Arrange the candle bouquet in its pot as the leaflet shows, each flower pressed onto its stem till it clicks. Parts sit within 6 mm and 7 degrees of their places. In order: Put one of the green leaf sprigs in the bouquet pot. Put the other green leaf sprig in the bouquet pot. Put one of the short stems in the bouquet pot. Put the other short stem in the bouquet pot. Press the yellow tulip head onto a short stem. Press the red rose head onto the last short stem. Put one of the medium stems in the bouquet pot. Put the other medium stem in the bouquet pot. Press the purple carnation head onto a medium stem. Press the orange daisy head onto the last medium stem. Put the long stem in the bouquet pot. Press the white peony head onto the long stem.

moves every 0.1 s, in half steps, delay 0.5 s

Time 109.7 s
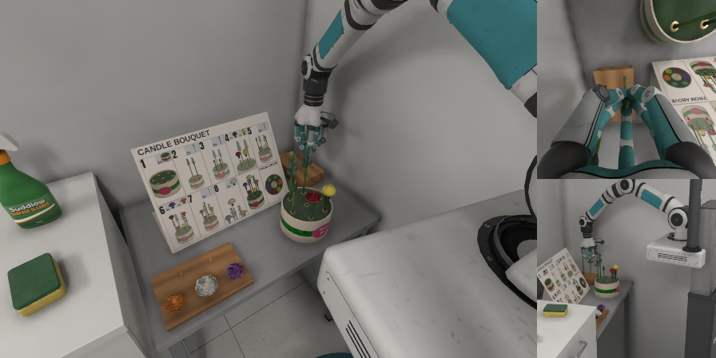C539 R536615439501600491408505539006t500487647i511496647m506509648r494509647l489496647e556492366

R502448495
R505446479
R507444462
R512442440
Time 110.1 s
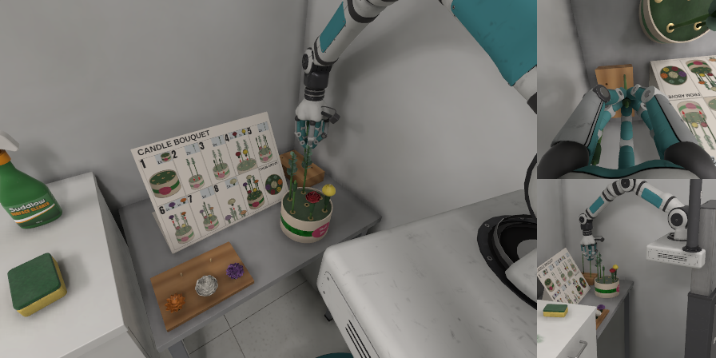C539 R537610439501600491408504539006t500488647i511496647m506509648r494509647l489497647e557489364

R515446420500498500500
R517454408502498499500
R517462403
R518472405500500500500
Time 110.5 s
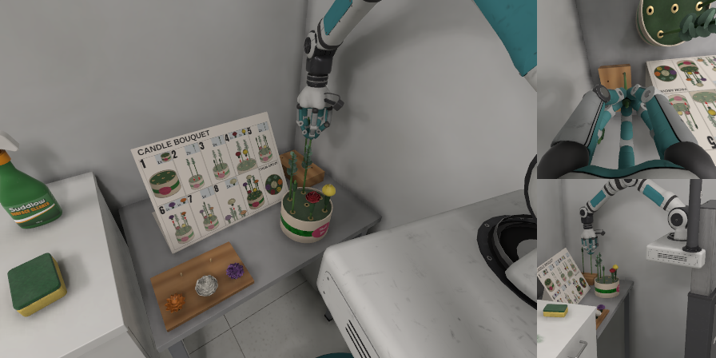C539 R537599437501600491408504539006t500488647i511496647m506509648r494509647l489497647e558482360

R516484410
R513500426i475507482m485477481r513480483l525506483
R511512443
R507520467500500500500
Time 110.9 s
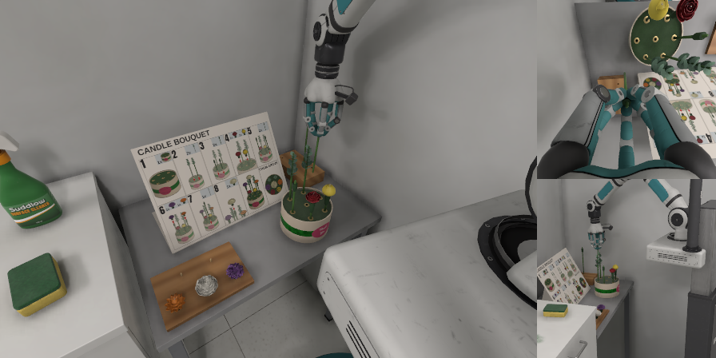C539 R540589420501600493408504538006t500488647i511496647m506509648r494509647l489497647e560467348

R505520484
R503512494
hold
hold
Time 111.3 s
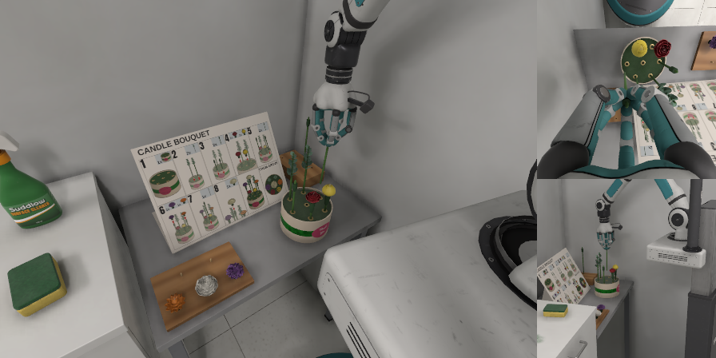C539 R543587402501600493408504539006t500488647i511496647m506508647r494508647l489496647e563456335

hold
R502502499
R500508500498500501500
R500510500497500499500
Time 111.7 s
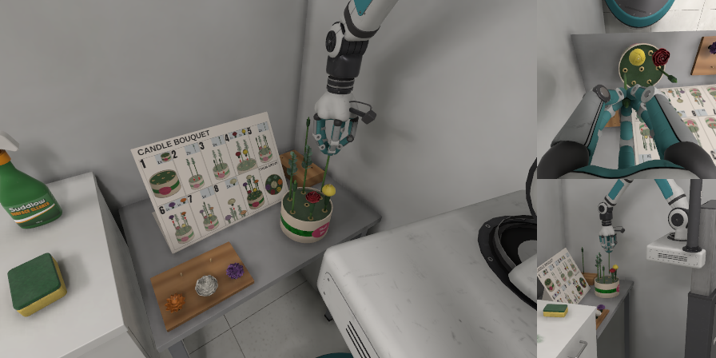C539 R543591399501600493408504539006t500487647i511496647m506508647r494508647l489496647e563456334

R500510500497500499500
R500510500
R500510500499500498500
R502510499
R502510499500500500500
R502510499
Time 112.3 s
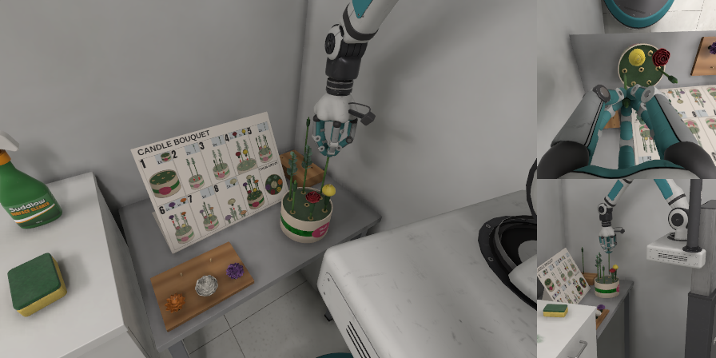C539 R543592399501600492408504539006t500487647i511496647m506508647r494508647l489496647e562457336

R502510499
R503510496
R503510496
R502510499t501518489m486477482
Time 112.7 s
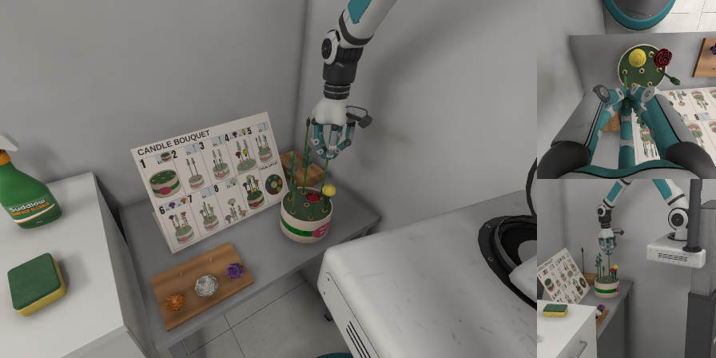C539 R543595400503600491408506538006t500487647i511496647m506508647r494508647l489496647e561458338

R502510499
R502510499
R502510499
R502510499
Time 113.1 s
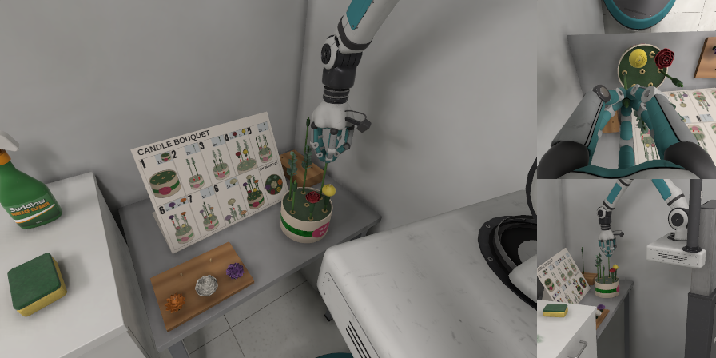C539 R543597399502600491408506538006t500487647i511496647m506508647r494508647l489496647e561459339

R502510499
R504510498
R504510498
R501510497
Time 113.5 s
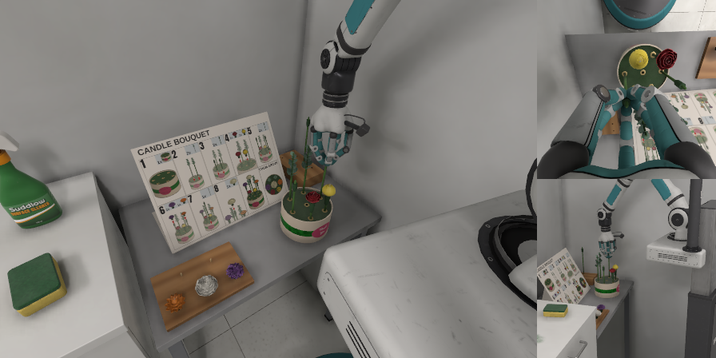C539 R543600399502600491408506538006t500487647i511496647m506508647r494508647l489496647e561461341

R501510497
R502510499t501518489i474507482l524505484
R502510499
R502508499
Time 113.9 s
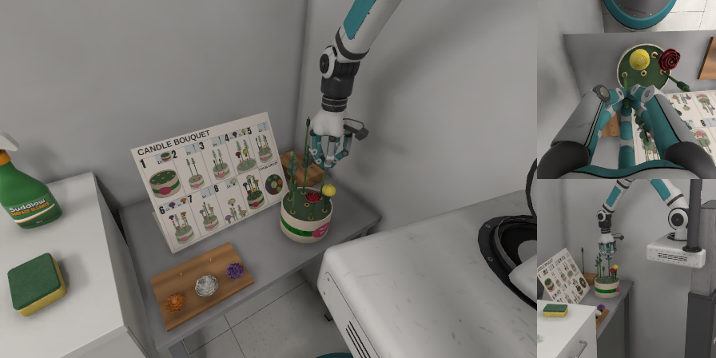C539 R543602400502600491408506538006t500487647i511496647m506508647r494508647l489496647e560462342

R502510499
R504510498
R504510498
R502510499
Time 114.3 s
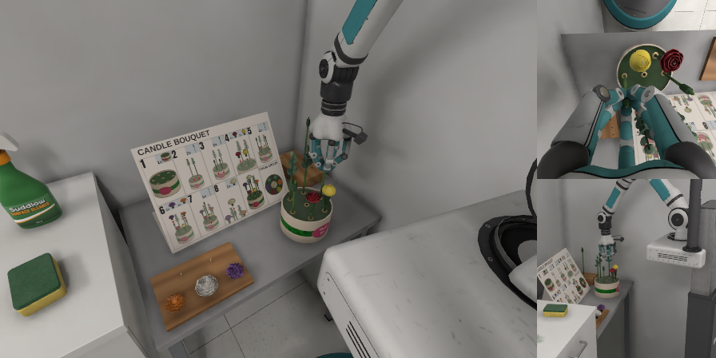C539 R542605399502600491408506538006t500487647i511496647m506508647r494508647l489496647e560463344

R502510499
R502510499
R502508499
R502504499
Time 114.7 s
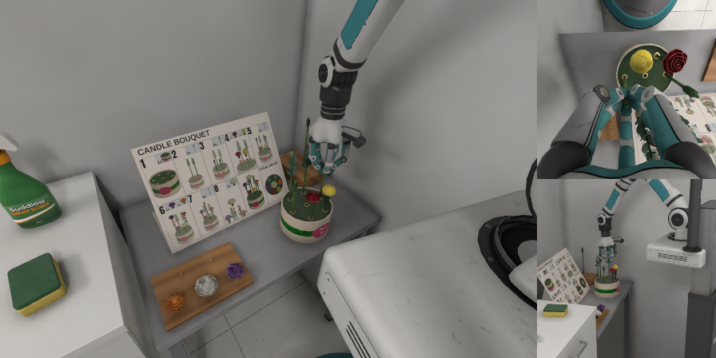C539 R542607400502600491408506538006t500487647i511496647m506508647r494508647l489496647e559464345

hold
Rt501518489l524506484
Rt501519489
Rt501514492i480506487m489483488r510485489l519505489
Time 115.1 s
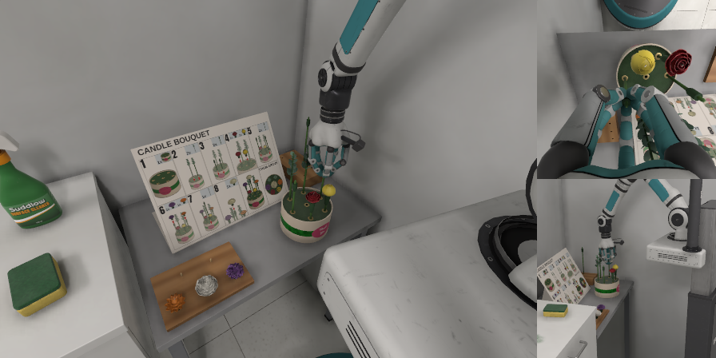C539 R543610400502600491408506538006t500487647i511496647m506508647r494508647l489496647e559466346

Rt500505497i493502496m496494496r503495496l507502496
Rt500499500i501500500m501500500r500501500l500500499
R501500497l499500500
Rt500499500m500500499r500500499
Ri500500499m500500499r499500499l500500499
Rt500497499i502499499m501502499r498502499l498499499
Rt500494499i506498499m505507499r495506500l493498499
Rt500490499i510497499m507511499r494509500l489496499
Rt500493500i508498500m506508500l491497500
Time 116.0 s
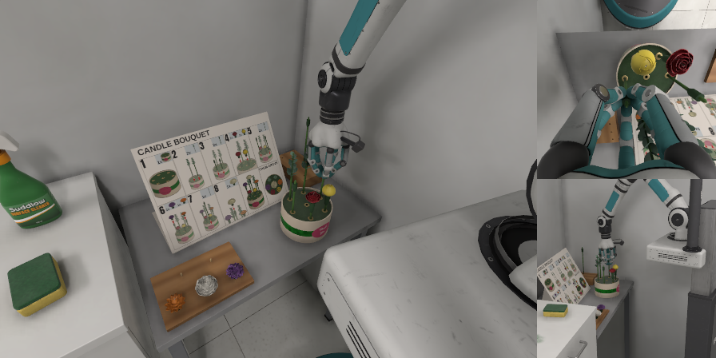C539 R542610400502600491408506538010t500485647i513495648m508509648r493510647l487496647e559466347

Rt500497500m503505500l495499500
Rl499500501
hold
hold
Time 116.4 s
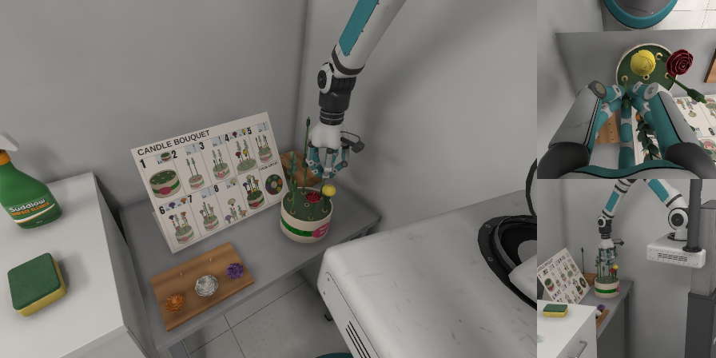C539 R542610399502600491408506538018t500481646i516494646m510513647r490513646l484494646e559466347

R502494499
R502484499m500499500
R504474498
R504456498
R504438498
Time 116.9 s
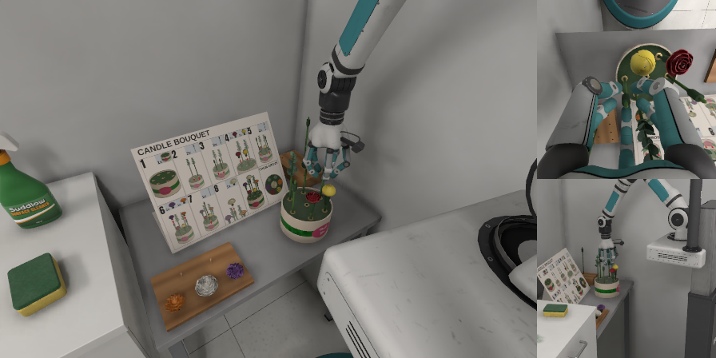C539 R542610399502600491408506538032t500476646i523493646m514520646r486519646l477493647e559466347

R501418497
R496410488
R476434458500502500500
R455472427502506499500
